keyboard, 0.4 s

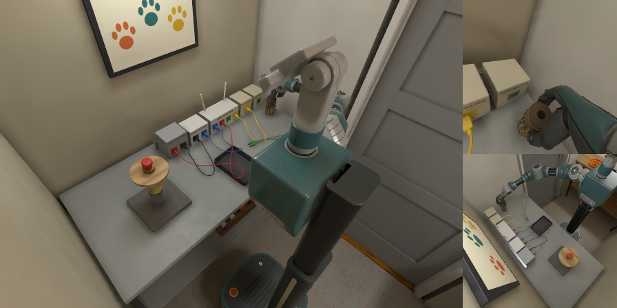R 253 865 1254, -19 98 4, 27 1 96, 51, tips 15 10 124, 24 77 125, 7 76 125, -10 41 57, -22 41 51. Base. Camera 961, 2 73 69, 100 -2 0

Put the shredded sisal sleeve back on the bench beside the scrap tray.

> a31 r52 s30 x15 ring 0 2 -2
